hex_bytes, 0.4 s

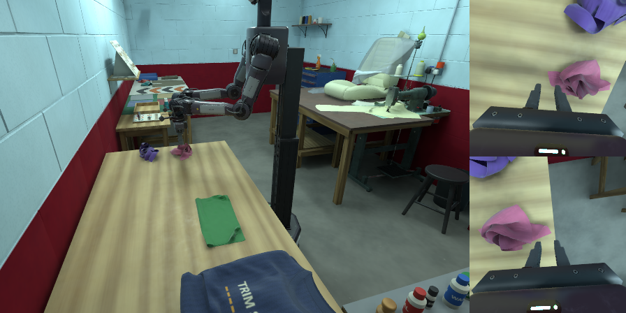R -343 558 1586, 0 100 0, -24 0 97, 25. L -308 544 1371, 0 100 0, -31 1 95, 27. Base. Camera 1463, 0 42 91, 100 0 0

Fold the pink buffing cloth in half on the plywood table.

7CC7D591D8007F6735C4E7FC85189A7F47FBA5EC06800800800
